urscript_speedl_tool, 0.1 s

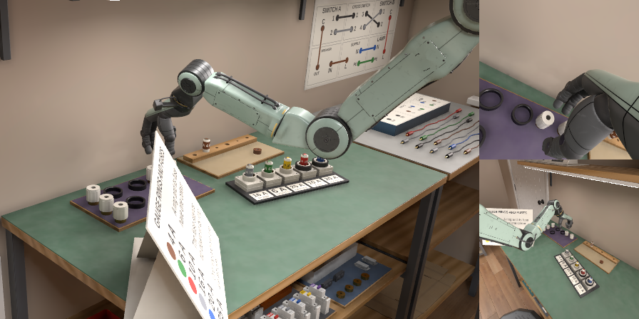R -160 615 1496, 1 100 0, -61 0 79, 56, tips 20 19 149, 31 94 150, 8 93 149, -13 49 80. Base. Camera 723, 3 38 92, 100 -8 0

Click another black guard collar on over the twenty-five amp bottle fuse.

speedl(in_tool([0.175, 0.055, 0.085, 0.01, 0.04, -0.19]), a=5)
rq_move(130)
set_thumb([0.000, 0.000, 0.000])
set_index([0.000, 0.000, 0.000])
set_middle([0.000, 0.000, 0.000])
set_ring([0.000, 0.000, 0.000])
set_base([0.000, 0.000, 0.00])
